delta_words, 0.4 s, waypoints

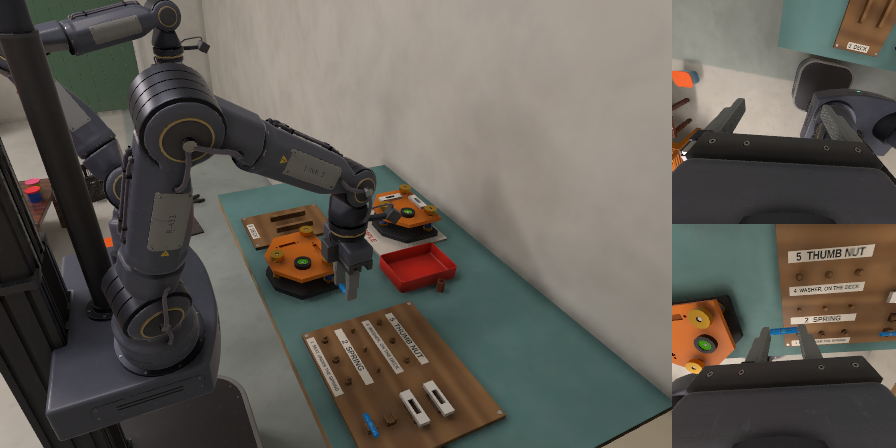R 29 567 664, 0 100 0, 42 0 -91, 39. L -398 387 1140, 0 100 0, 49 0 -87, 110. Base. Camera 663, 1 54 84, 100 -2 0

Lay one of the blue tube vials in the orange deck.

R left 45 up 7 away 141 ccw 1 close 3 L right 0 B500500500
